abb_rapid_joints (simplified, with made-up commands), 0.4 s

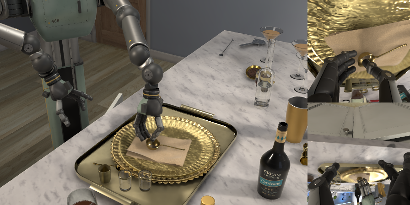R joints 107 44 -123 116 -40 -11 26, 562 -121 84, 37 33 -87, -66 75 0, 98, tips 0 -59 145, 23 102 129, 0 57 147, -23 102 129. L joints 91 -5 -137 21 -46 42 -7, 794 86 61, 23 -18 -96, 84 54 10, 17, tips 0 18 145, 23 -13 146, 0 -17 147, -23 -13 146. Torso joints 812. Camera 1801 -417 861, -77 40 -50, 46 89 0
T_ROB_R: MoveAbsJ [107.2,43.6,-122.5,116.3,-39.9,-11.4,25.8], v10, fine, tool0;
T_ROB_R: g_MoveTo 98.4;
T_ROB_R: Set_thumb [0.0,-58.8,145.3];
T_ROB_R: Set_index [23.0,102.1,129.1];
T_ROB_R: Set_middle [0.0,57.3,146.6];
T_ROB_R: Set_ring [-23.0,102.4,129.2];
T_ROB_L: MoveAbsJ [90.7,-5.5,-137.2,21.1,-46.0,42.2,-7.4], v10, fine, tool0;
T_ROB_L: g_MoveTo 17.1;
T_ROB_L: Set_thumb [0.0,18.1,144.5];
T_ROB_L: Set_index [23.0,-13.3,145.8];
T_ROB_L: Set_middle [0.0,-16.8,147.1];
T_ROB_L: Set_ring [-23.0,-13.3,145.9];
Set_torso [812.0];

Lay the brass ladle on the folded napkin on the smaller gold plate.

T_ROB_R: MoveAbsJ [107.2,43.6,-122.5,116.3,-39.9,-11.4,25.9], v10, fine, tool0;
T_ROB_R: g_MoveTo 98.8;
T_ROB_R: Set_thumb [0.0,-59.2,145.2];
T_ROB_R: Set_index [23.0,102.2,129.0];
T_ROB_R: Set_middle [0.0,57.7,146.5];
T_ROB_R: Set_ring [-23.0,102.9,129.0];
T_ROB_L: MoveAbsJ [98.4,4.6,-119.3,41.4,-59.0,23.5,-6.1], v300, fine, tool0;
T_ROB_L: g_MoveTo 19.6;
T_ROB_L: Set_thumb [0.0,20.0,144.5];
T_ROB_L: Set_index [23.0,-16.9,146.2];
T_ROB_L: Set_middle [0.0,-17.9,147.1];
T_ROB_L: Set_ring [-23.0,-17.0,146.1];
